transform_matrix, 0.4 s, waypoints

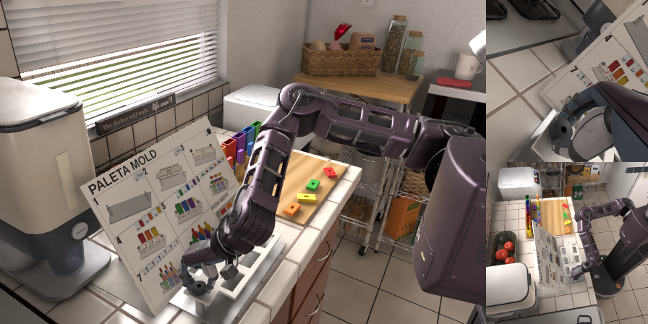R 502 77 79, 0 1 -100, 100 -9 0, 20, tips 10 22 104, 20 55 105, 6 55 105, -8 33 51, -18 33 46. Base. Camera 292 556 643, 23 -85 -48, -96 -28 3
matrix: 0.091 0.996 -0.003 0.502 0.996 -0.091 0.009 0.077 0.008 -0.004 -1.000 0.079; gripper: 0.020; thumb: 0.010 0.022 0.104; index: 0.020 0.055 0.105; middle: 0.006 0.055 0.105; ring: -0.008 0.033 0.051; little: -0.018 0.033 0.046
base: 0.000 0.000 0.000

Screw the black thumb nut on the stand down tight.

matrix: 0.172 0.985 -0.004 0.502 0.985 -0.172 0.010 0.078 0.009 -0.005 -1.000 0.079; gripper: 0.005; thumb: 0.016 0.050 0.093; index: 0.018 0.042 0.100; middle: 0.005 0.040 0.099; ring: -0.008 0.033 0.049; little: -0.018 0.033 0.044
